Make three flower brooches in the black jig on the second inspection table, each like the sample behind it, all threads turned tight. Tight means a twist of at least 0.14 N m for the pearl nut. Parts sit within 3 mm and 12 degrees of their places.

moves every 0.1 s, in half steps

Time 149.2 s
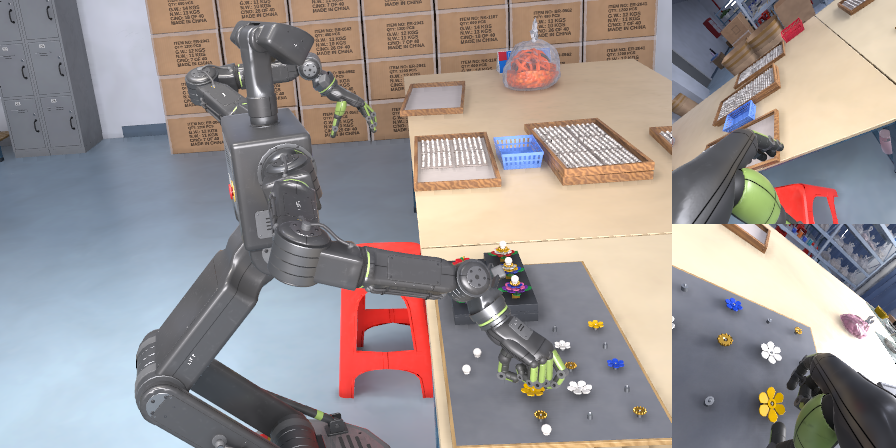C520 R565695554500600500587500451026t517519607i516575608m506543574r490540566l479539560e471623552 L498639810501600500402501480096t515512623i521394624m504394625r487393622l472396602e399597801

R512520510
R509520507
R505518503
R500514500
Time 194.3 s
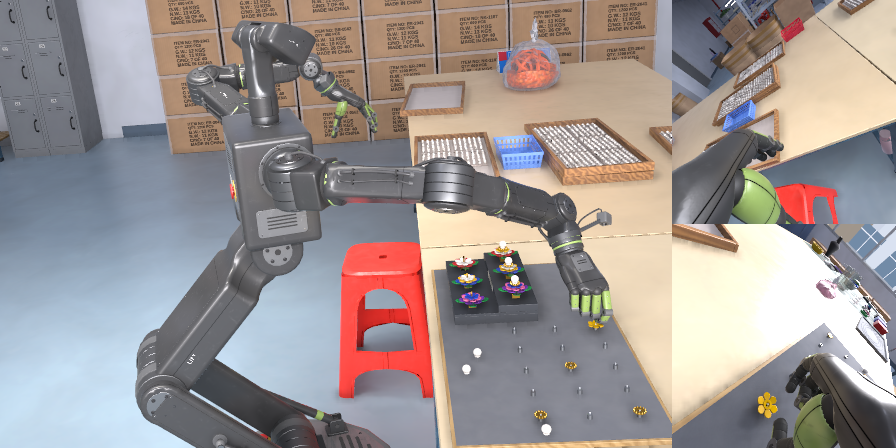C520 R606694609499600500530500405019t516523606i517571608m506543574r490540566l479539559e537616597 L498640810501600499402501480096t515512623i521394624m504394625r487393622l472396602e398597801

hold
R498500500
hold
hold
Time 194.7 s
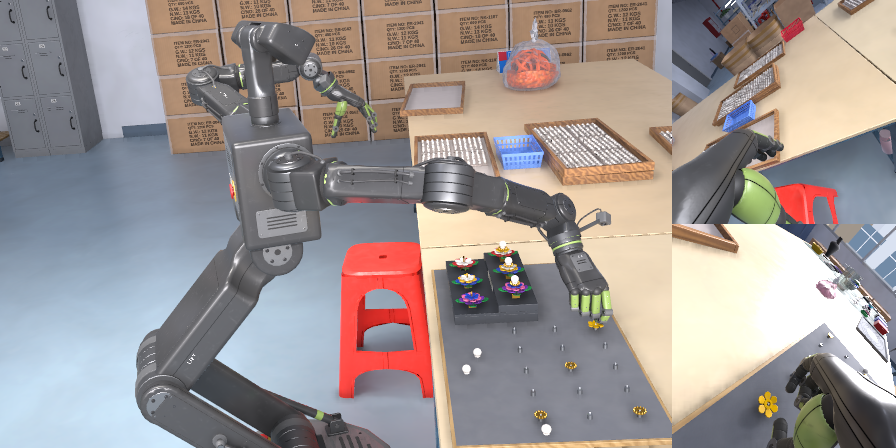C520 R606694609500600500530500405019t516523606i517571608m506543574r490540566l479539559e537616597 L498640810501600499402501480096t515512623i521394624m504394625r487393622l472396602e398597801

R498500500
hold
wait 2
R506506501
R512514502
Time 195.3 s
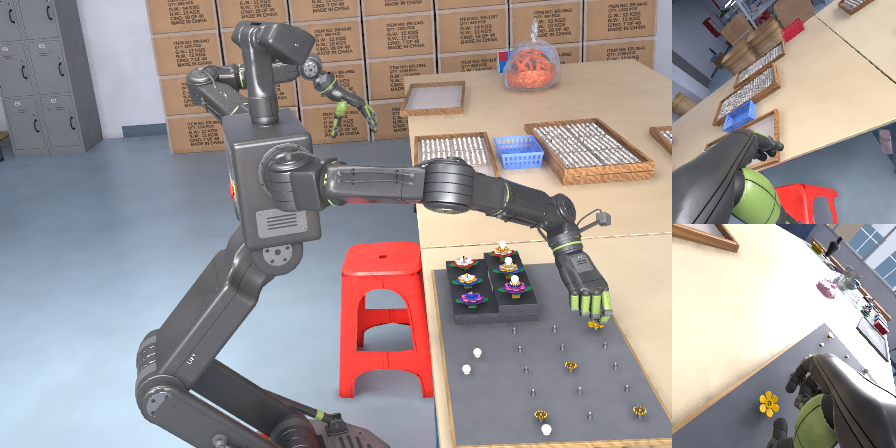C520 R606695610500600500530500405019t516523606i517571608m506543574r490540566l479539559e537616598 L498640810501600499402501480096t515512623i521394624m504394625r487393622l472396602e399597801

R512518502
R508518501
R504516499
R502514498
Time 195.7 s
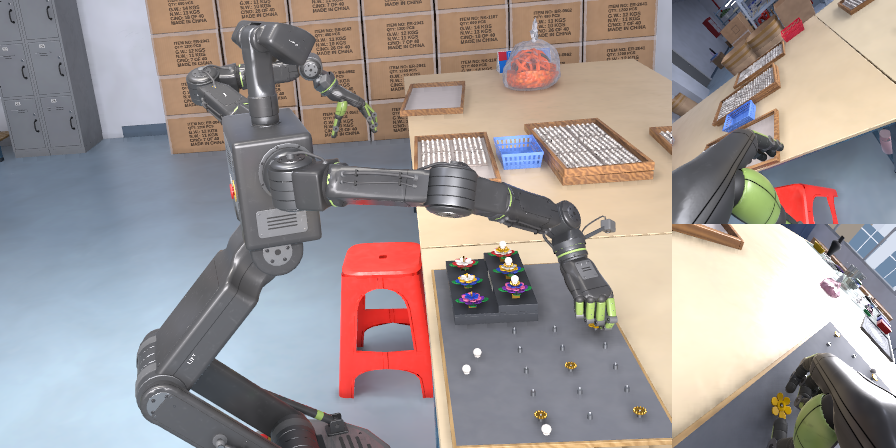C520 R608699610500600500530500405019t516523606i517571608m506543574r490540566l479539559e538619601 L498640810501600499402501480096t515512623i521394624m504394625r487393622l472396602e399597801

R500508498
hold
hold
Rt501505500i501495500
hold
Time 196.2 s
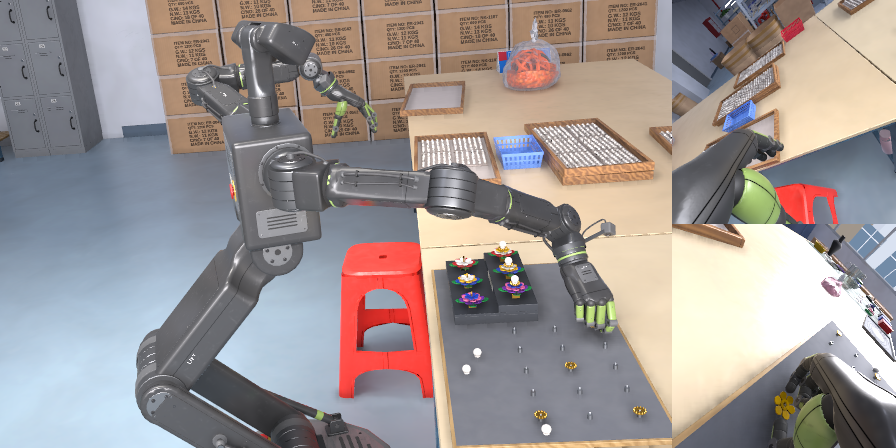C520 R608700610500600500530500405018t516524606i517570608m506543574r490540566l479539559e539620601 L498640810501600499402501480096t515512623i521394624m504394625r487393622l472396602e399597801

Ri501495500
Ri500495500
Rt500498500i500499500
Rt500499500i500498499m500500498r500500498l500500498
Rt500502499i500497498m500500497r500500497
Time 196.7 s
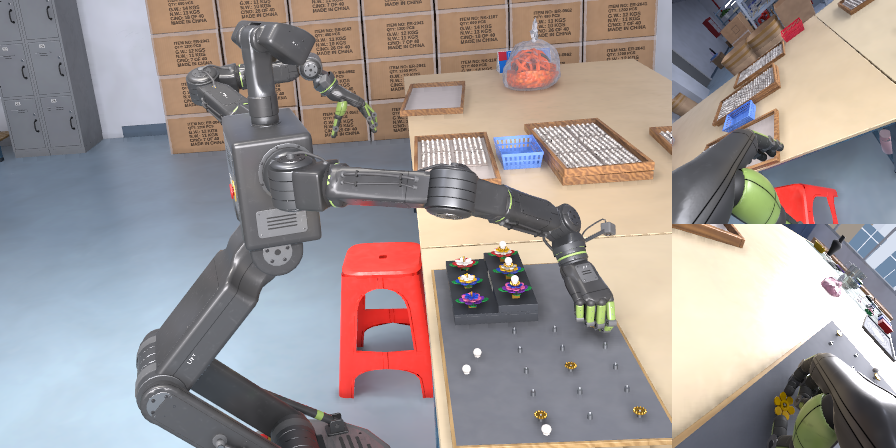C520 R608700610500600500530500405014t517525606i518565608m507543574r490540566l479539559e539620601 L498640810501600499402501480096t515512623i521394624m504394625r487393622l472396602e399597801

Ri500497499m500500497l500500497
Rt500503499m500500497r500501497
Rm500500497l500501498
Rr500501498
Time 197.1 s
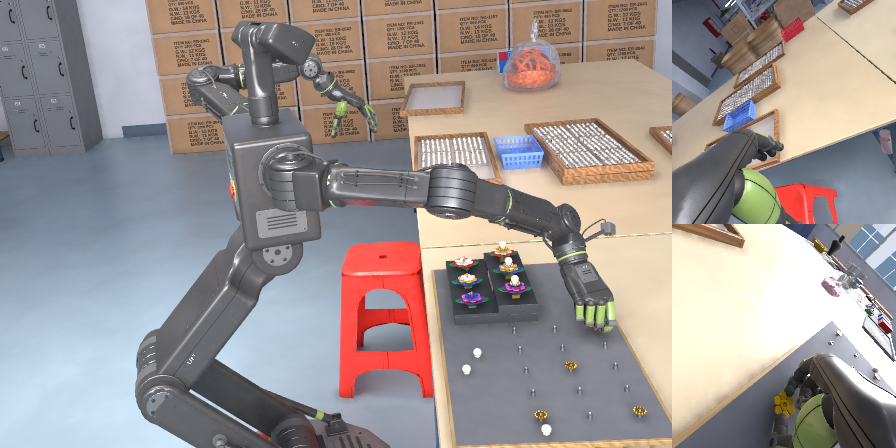C520 R608700610500600500530500405011t517527606i518565608m507543570r490541562l478540556e539620601 L498640810501600499402501480096t515512623i521394624m504394625r487393622l472396602e398597801

hold
hold
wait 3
R500490498
R500482498
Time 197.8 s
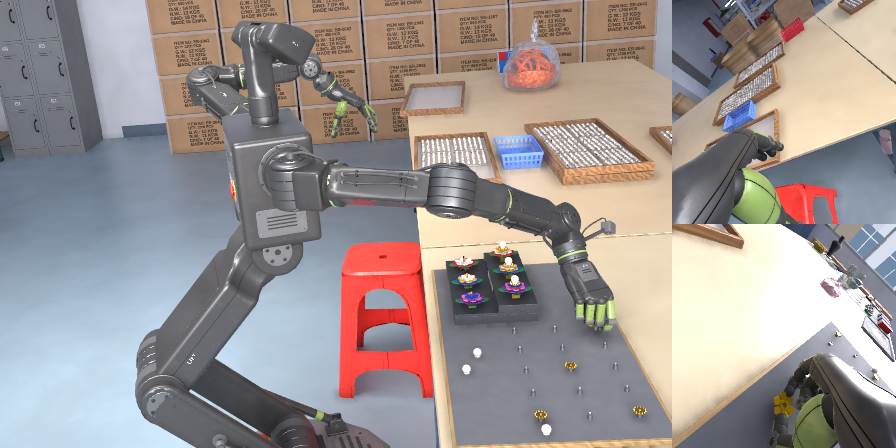C520 R608699610500600500530500405011t517528606i518564608m507543569r490541561l478540555e539620601 L498640810501600499402501480096t515512623i521394624m504394625r487393622l472396602e399597801

R498474500
R494470503
R481464521500502500500
R464458544
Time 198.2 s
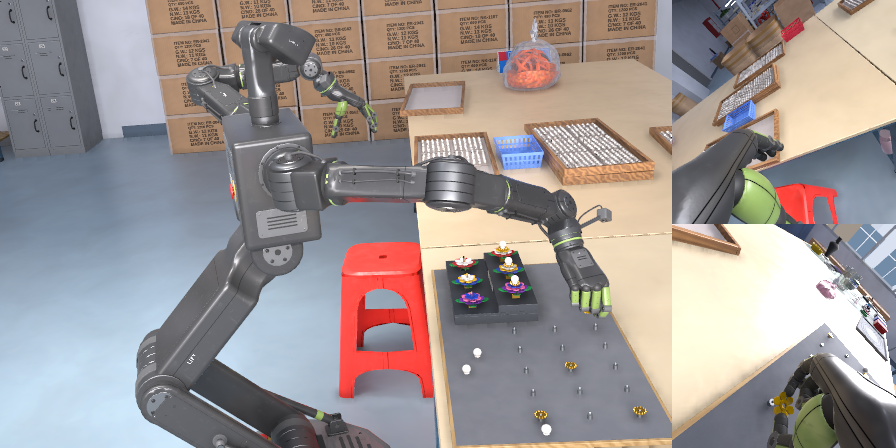C520 R606692613500600500530500404011t517528606i518564608m507543569r490541561l478540555e538616599 L498640810501600499402501480096t515512623i521394624m504394625r487393622l472396602e399597801

R451452562500504500500
R444448571
R441448576500504502500
R439452578500504502500
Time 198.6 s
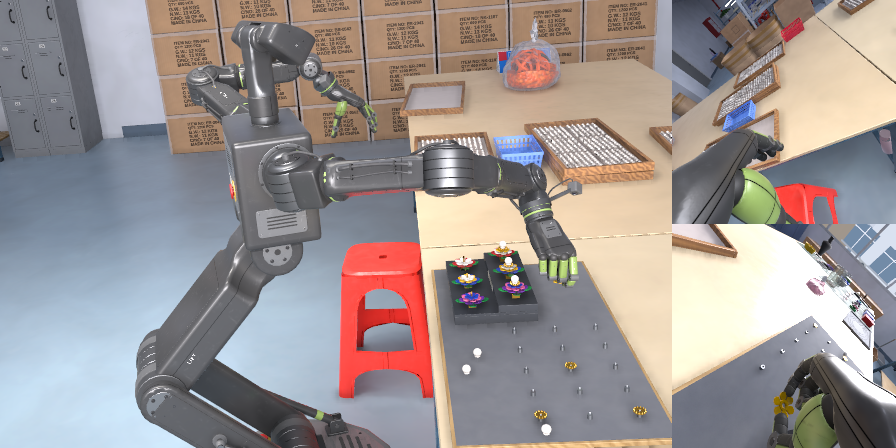C520 R593681629500600500527500404011t517528606i518564608m507543569r490541561l478540555e537609599 L498640810501600499402501480096t515512623i521394624m504394625r487393622l472396602e399597801

R435466580500506502500
R432482583e512482537
R432490585500504500500
R432494585500506500500
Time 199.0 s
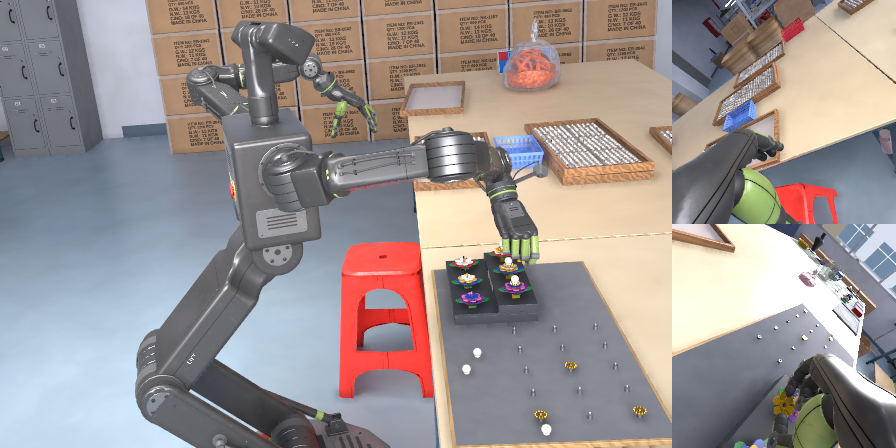C520 R579677647501600500524499403011t517528606i518564608m507543569r490541561l478540555e539605606 L498640810501600499402501480096t515512623i521394624m504394625r487393622l472396602e399597801

R432498585500506502500e515490562
R432500585500504502500e513480571
R432506585502504502500e511488573
R435514582502506502500e508490578
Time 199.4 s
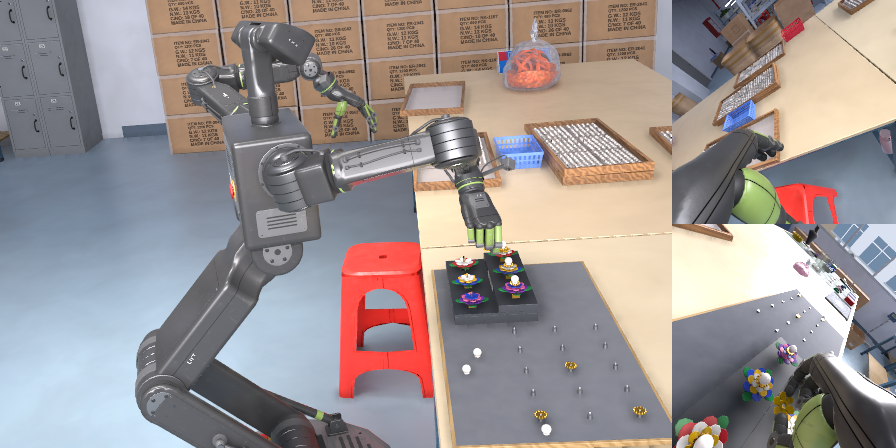C520 R564678666500600500520500402011t517528606i518564608m507543569r490541561l478540555e542602621 L498640810501600499402501480096t515512623i521394624m504394625r487393622l472396602e399597801

R435524580e505498586
R439526576500504500500
R449524562500504500500
R462516546
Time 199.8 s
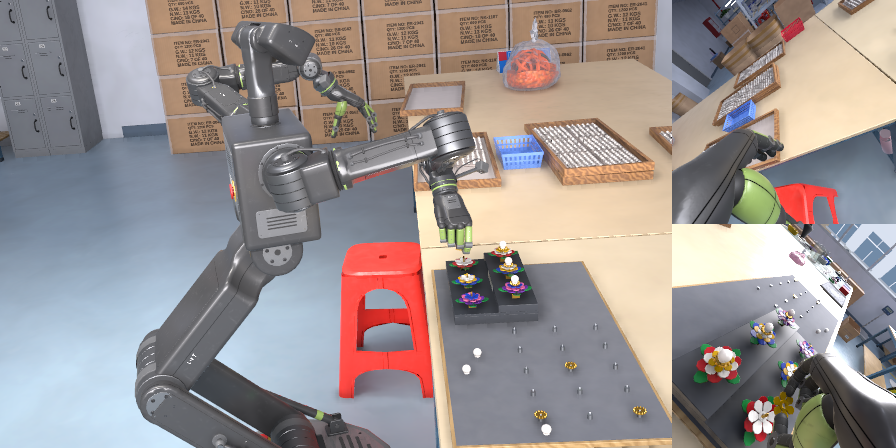C520 R551684682501600499517499401011t517528606i518564608m507543569r490541561l478540555e543604638 L498640810501600499402501480096t515512623i521394624m504394625r487393622l472396602e399597801

R479508523502502502500
hold
hold
hold
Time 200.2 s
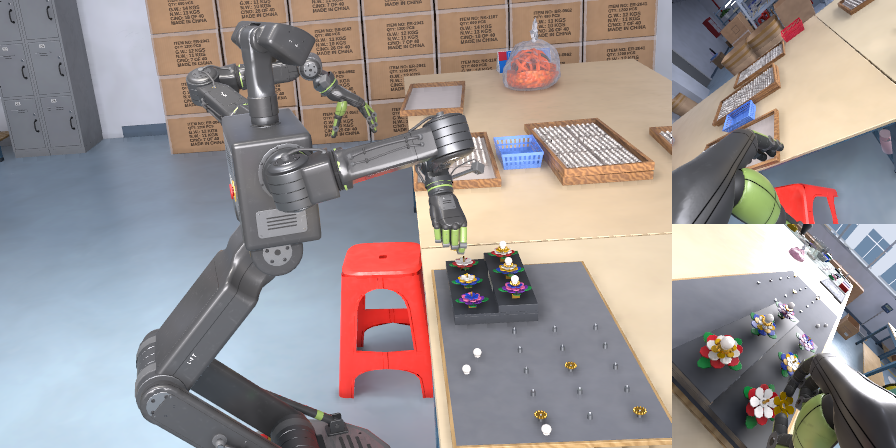C520 R550685683500600500516500401011t517528606i518564608m507543569r490541561l478540555e543605641 L498640810501600499402501480096t515512623i521394624m504394625r487393622l472396602e399597801

R507506495
R515514494
R517516493500502500500
R511514494
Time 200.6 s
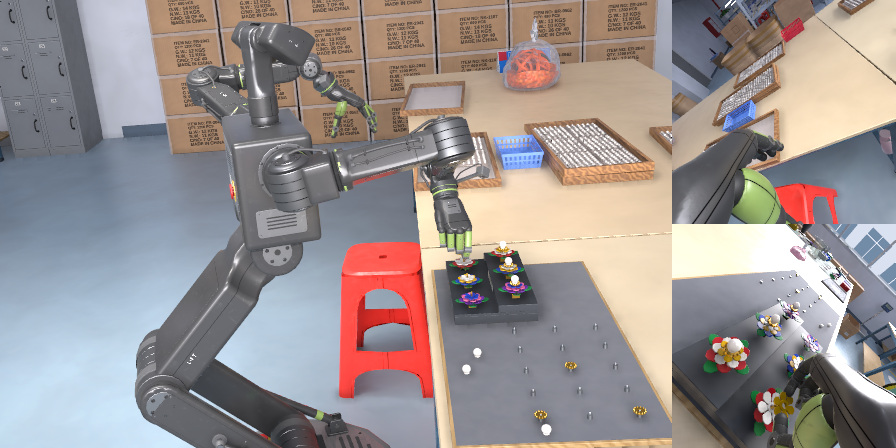C520 R553688683500600500515500401011t517528606i518564608m507543569r490541561l478540555e543607641 L498640810501600499402501480096t515512623i521394624m504394625r487393622l472396602e399597801

R506510497
R502508498
R498508498
R498510498
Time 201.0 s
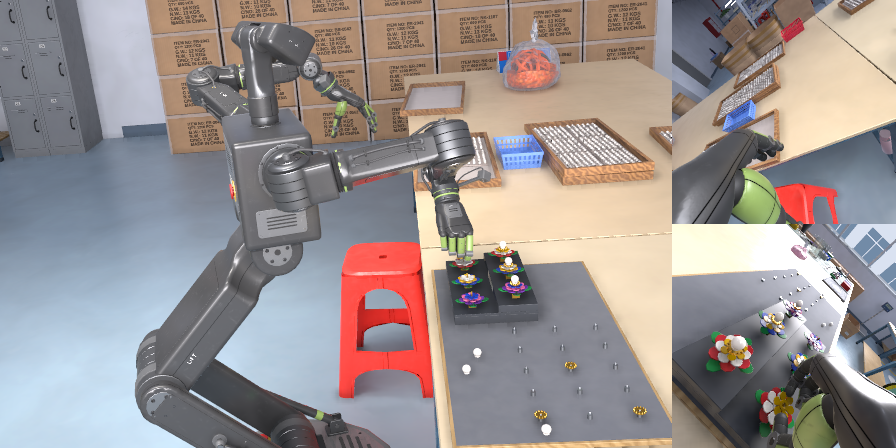C520 R553690683500600500515500401011t517528606i518564608m507543569r490541561l478540555e543609641 L498640810501600499402501480096t515512623i521394624m504394625r487393622l472396602e399597801

R500508498
R500506498
hold
hold
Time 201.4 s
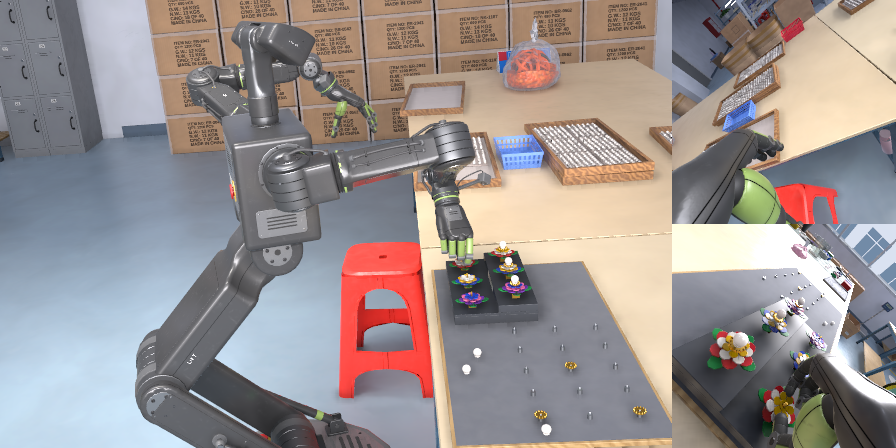C520 R553691683500600500515500401011t517528606i518564608m507543569r490541561l478540555e544610641 L498640810501600499402501480096t515512623i521394624m504394625r487393622l472396602e399597801

hold
R500498498t499500500i500499500
Rt500500499i500499500
Rt500498500i500502500
